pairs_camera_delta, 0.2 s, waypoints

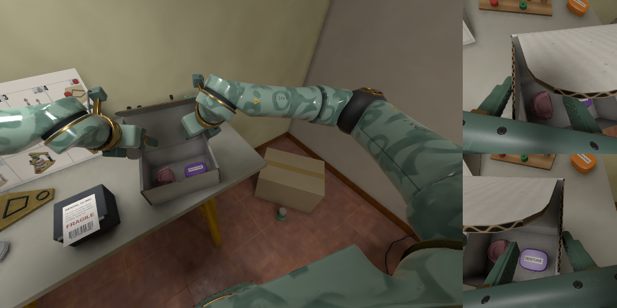R -102 -69 516, -39 17 91, 77 -48 42, 62. L -255 -32 480, 2 6 100, 100 3 -2, 72. Base. Camera 520, 0 -65 -76

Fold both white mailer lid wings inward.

R: position x=+4 y=-7 z=+7 rotation rx=+3.1 ry=-8.6 rz=-2.6 grip=+27 | L: position x=-9 y=-5 z=+4 rotation rx=+5.0 ry=+6.4 rz=+4.2 grip=+34 | base forward=+0 left=+0 turn_left=+0.0
